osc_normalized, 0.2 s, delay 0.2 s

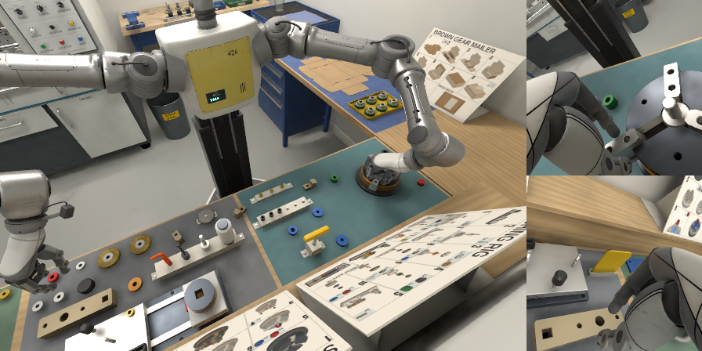R 474 -614 169, 0 1 -100, 71 -70 0, 10, tips 16 33 135, 17 71 136, 7 47 81, -11 43 71. L 596 325 81, -2 0 -100, 88 47 -1, 14, tips 15 -29 134, 16 -73 136, 7 -46 78, -11 -43 71. Camera 897 -240 732, -60 27 -75, 47 88 -6

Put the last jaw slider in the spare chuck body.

[0.000, 0.000, 0.000, 0.000, 0.000, 0.000, 0.80, 0.000, 0.000, 0.000, 0.000, 0.000, 0.000, 0.000, 0.000, 0.000, 0.000, 0.000, 0.000, 0.071, -0.117, -0.007, 0.000, 0.000, 0.000, 0.73, 0.000, 0.000, 0.000, 0.000, 0.000, 0.000, 0.002, -0.005, 0.011, 0.000, 0.000, 0.000]
